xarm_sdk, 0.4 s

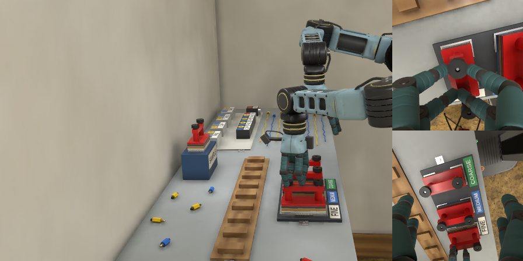R 357 37 192, 0 0 -100, -96 28 -1, 112, tips 18 -66 131, 19 66 131, -19 66 131, -19 -66 131. L 412 245 100, 0 0 -100, -24 -97 0, 20, tips 19 18 130, 19 -19 131, -19 -5 127, -19 5 127. Base. Camera 387 1659 596, 19 -95 -24, -98 -18 -6
right.set_servo_cartesian([356.6, 37.4, 192.4, -179.7, 0.0, -106.2])
right.set_gripper_position(850)
right.move_thumb(18.2, -66.5, 131.4)
right.move_index(18.6, 66.3, 131.2)
right.move_middle(-18.6, 66.2, 131.1)
right.move_ring(-18.6, -66.2, 131.0)
left.set_servo_cartesian([412.4, 244.9, 99.9, -179.9, -0.2, -13.8])
left.set_gripper_position(154)
left.move_thumb(18.9, 17.9, 130.0)
left.move_index(18.6, -18.5, 130.6)
left.move_middle(-18.6, -5.5, 127.3)
left.move_ring(-18.6, 5.3, 127.2)
base.move(0.0, 0.0, 0.0)

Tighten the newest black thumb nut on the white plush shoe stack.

right.set_servo_cartesian([356.7, 37.3, 192.4, -179.7, 0.0, -106.2])
right.move_thumb(18.3, -66.4, 131.4)
right.move_index(18.6, 66.2, 131.2)
right.move_middle(-18.6, 66.1, 131.2)
right.move_ring(-18.6, -66.1, 130.8)
left.set_servo_cartesian([413.3, 245.7, 99.9, -180.0, -0.2, -17.3])
left.set_gripper_position(37)
left.move_thumb(18.1, 5.8, 126.0)
left.move_index(18.6, 3.2, 121.6)
left.move_middle(-18.6, 4.2, 122.2)
left.move_ring(-18.6, -4.3, 122.1)
base.move(0.1, -0.2, 0.0)
